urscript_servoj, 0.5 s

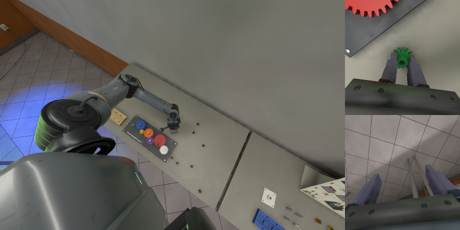R joints -37 90 -57 119 5 -28 88, 20 -440 95, 0 0 -100, 0 100 0, 94. L joints 38 42 -86 90 -53 -36 100, 326 222 23, 0 0 -100, 41 91 0, 24. Torso joints 622. Base. Head 54 69. Camera 193 45 929, 21 29 -93, 81 -59 0
servoj([-0.6455, 1.5789, -1.0017, 2.0751, 0.0869, -0.4965, 1.5341]) # right
rq_move(0) # right
servoj([0.6608, 0.7372, -1.5074, 1.5789, -0.9237, -0.6263, 1.7451]) # left
rq_move(189) # left
set_torso([0.622])
set_base([0.000, 0.000, 0.0000])
set_head([0.9439, 1.2013])

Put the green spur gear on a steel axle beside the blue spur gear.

servoj([-0.6452, 1.5778, -1.0013, 2.0752, 0.0862, -0.4972, 1.5338]) # right
servoj([0.6734, 0.7653, -1.4932, 1.6407, -0.9721, -0.6366, 1.7751]) # left
rq_move(255) # left
set_base([0.000, 0.000, 0.0002])
set_head([0.9412, 1.2007])
